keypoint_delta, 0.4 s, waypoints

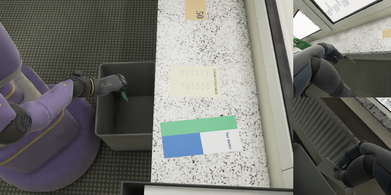R -138 863 433, 30 95 8, 89 -31 34, 0, tips 17 33 105, 26 43 106, 7 43 106. L -201 410 725, 0 100 0, -74 0 -67, 83, tips 17 11 104, 26 -92 107, 7 -92 107. Camera 1417, -4 91 41, 100 4 0

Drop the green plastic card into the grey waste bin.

R486579483468505496468511500t503525487i500481487m500490494 L500500500500500500500500500
